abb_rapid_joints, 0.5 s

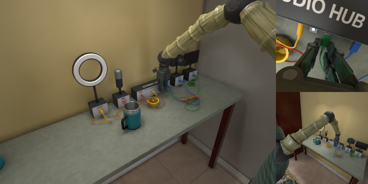R joints 123 13 8 76 -18 -49 4, 903 -298 59, 1 1 -100, 4 -100 -1, 19. Torso joints 640. Base. Camera 147 355 624, 74 -44 -51, -53 -85 -4
MoveAbsJ [123.3,12.6,8.2,75.6,-17.8,-48.9,3.7], vmax, fine, tool0;
g_MoveTo 18.7;
Set_torso [640.0];
Set_base [0.0,0.0,0.0];

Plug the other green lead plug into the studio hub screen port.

MoveAbsJ [122.7,13.4,9.0,74.5,-17.2,-49.4,2.8], vmax, fine, tool0;
g_MoveTo 0.0;
